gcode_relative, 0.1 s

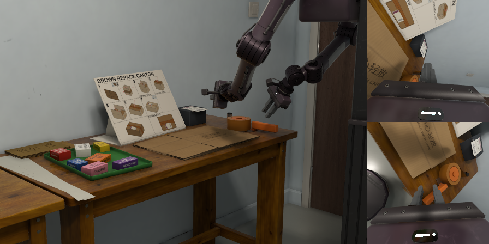R 347 -157 113, 59 -8 -81, 68 -50 54, 25. L 555 -61 174, 75 -61 -25, 7 -31 95, 0. Base. Camera -505 1778 520, 54 -82 -21, -84 -55 0

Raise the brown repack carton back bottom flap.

T1 G91 G1 X0.9 Y22.8 Z-12.3 A-2.7 B-2.0 C3.2 S25.1
T2 G91 G1 X-5.1 Y13.8 Z-20.8 A0.9 B3.2 C6.9 S0.0
